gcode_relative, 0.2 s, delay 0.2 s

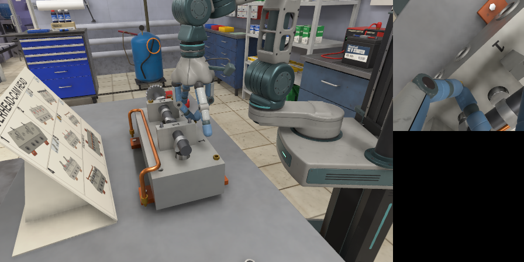R 446 131 140, 1 0 -100, 93 37 1, 0, tips 0 -6 156, 109 0 150, 0 7 157, -109 0 150. Base. Camera 386 738 413, 8 -88 -47, -100 -8 -3

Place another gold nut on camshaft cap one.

G91 G1 X-0.1 Y2.4 Z17.0 A0.2 B0.4 C13.9 S0.0
M100 (index) -4.0 0.0 2.3
M100 (ring) 4.1 0.0 2.3
